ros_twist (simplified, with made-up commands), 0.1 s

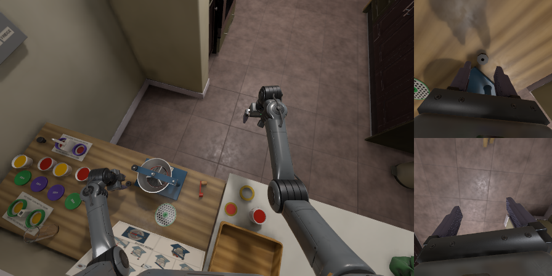R 608 -220 270, 0 0 -100, 0 100 0, 94. L 301 463 78, 0 0 -100, 94 35 0, 50. Base. Camera 216 2 1013, 36 2 -93, 4 -100 0

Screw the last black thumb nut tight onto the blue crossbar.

right_twist: {linear: {x: 0.000, y: 0.000, z: 0.000}, angular: {x: 0.00, y: 0.00, z: 0.00}}
right_gripper: {position: 0.094}
left_twist: {linear: {x: -0.005, y: 0.003, z: -0.114}, angular: {x: 0.00, y: 0.00, z: 0.00}}
left_gripper: {position: 0.050}
cmd_vel: {linear: {x: 0.000, y: 0.000}, angular: {z: 0.00}}
